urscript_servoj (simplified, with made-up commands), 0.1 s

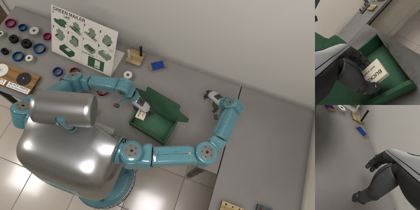R joints 89 74 -84 64 122 -66 -63, 518 -513 135, 0 0 -100, 71 71 0, 72, tips 15 3 125, 21 90 126, 4 91 125. L joints 68 -7 -70 94 62 -76 -6, 343 -184 123, 0 1 -100, 8 100 1, 45, tips 16 -16 124, 21 -76 125, 4 -76 125. Torso joints 272. Base. Camera -71 -348 1381, 36 8 -93, 34 -94 5
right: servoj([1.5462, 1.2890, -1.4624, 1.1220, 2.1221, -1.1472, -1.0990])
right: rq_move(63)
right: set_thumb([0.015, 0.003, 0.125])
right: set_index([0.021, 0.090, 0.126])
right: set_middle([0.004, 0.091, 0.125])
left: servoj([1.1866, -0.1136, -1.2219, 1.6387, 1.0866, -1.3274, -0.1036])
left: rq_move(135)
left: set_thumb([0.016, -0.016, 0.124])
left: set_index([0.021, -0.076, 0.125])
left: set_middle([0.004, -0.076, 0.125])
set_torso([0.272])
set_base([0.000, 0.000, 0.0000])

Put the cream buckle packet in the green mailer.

right: servoj([1.5452, 1.2887, -1.4626, 1.1218, 2.1233, -1.1463, -1.0998])
left: servoj([1.2966, -0.2281, -1.3490, 1.4624, 1.1548, -1.1738, -0.0799])
left: rq_move(174)
left: set_thumb([0.016, -0.026, 0.123])
left: set_index([0.021, -0.069, 0.124])
left: set_middle([0.004, -0.071, 0.124])
set_base([0.000, 0.000, 0.0001])
